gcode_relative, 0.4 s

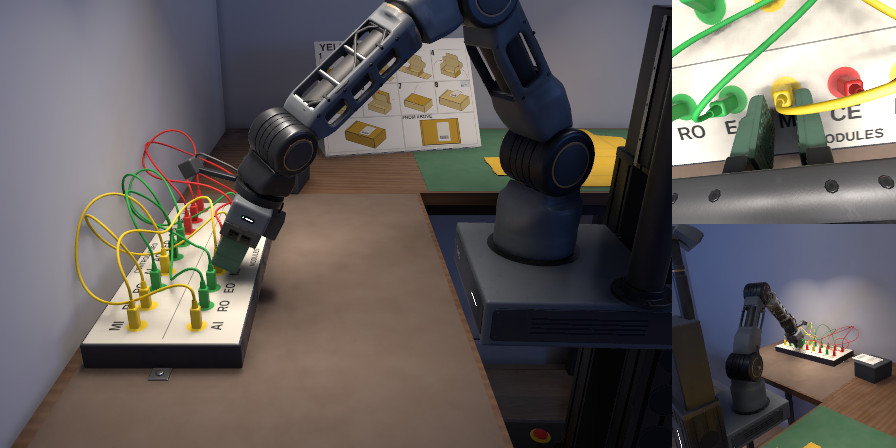R 556 211 62, 45 2 -89, 4 -100 0, 21. Base. Camera 373 971 442, 3 -92 -40, -100 -4 0

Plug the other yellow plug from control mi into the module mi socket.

G91 G1 X-18.2 Y-1.5 Z46.4 A0.0 B0.0 C0.0 S27.8
